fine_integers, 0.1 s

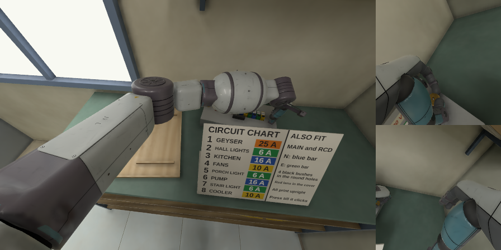R 470 -549 409, 0 0 -100, 87 -49 0, 119, tips 21 -14 152, 30 130 154, 6 130 155. L 693 -403 66, -1 1 -100, -71 70 1, 3, tips 29 -41 133, 29 -73 136, 9 -55 79. Base. Head 3 52. Camera 196 2 623, 62 3 -78, 5 -100 0
46955,-54886,40899,-27141,-15789,-31,11900,2131,-1359,15191,2993,12959,15360,577,13027,15451,69318,-40272,6584,12118,-28943,-196,306,2900,-4084,13251,2947,-7347,13552,855,-5513,7918,0,0,0,513,9029

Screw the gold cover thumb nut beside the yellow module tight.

47008,-54728,40931,-27155,-15821,9,11900,2125,-1353,15192,2996,12954,15362,572,13023,15453,69760,-39791,6568,12171,-28929,-64,0,2800,-4484,13151,2847,-6847,13352,855,-5513,8018,8,-2,-5,507,9029
